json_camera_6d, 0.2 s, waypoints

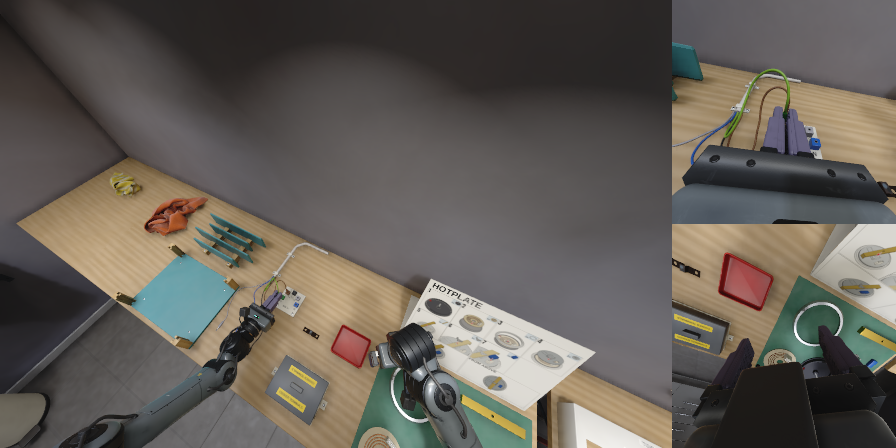R 149 363 609, 0 59 81, 99 -12 8, 94. L -221 271 847, 46 -56 68, 88 38 -28, 7. Base. Camera 918, 0 -59 -81
{"right": {"position": [0.149, 0.363, 0.609], "rotation": [-0.144, -0.801, 0.581, 0.990, -0.117, 0.084], "gripper": 0.094}, "left": {"position": [-0.221, 0.271, 0.847], "rotation": [0.101, -0.733, -0.673, 0.880, 0.381, -0.283], "gripper": 0.007}, "base": [0.000, 0.000, 0.000]}

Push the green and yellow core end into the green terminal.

{"right": {"position": [0.149, 0.363, 0.609], "rotation": [-0.144, -0.801, 0.581, 0.990, -0.116, 0.085], "gripper": 0.094}, "left": {"position": [-0.219, 0.273, 0.855], "rotation": [0.093, -0.715, -0.693, 0.880, 0.385, -0.278], "gripper": 0.000}, "base": [0.000, 0.000, 0.000]}
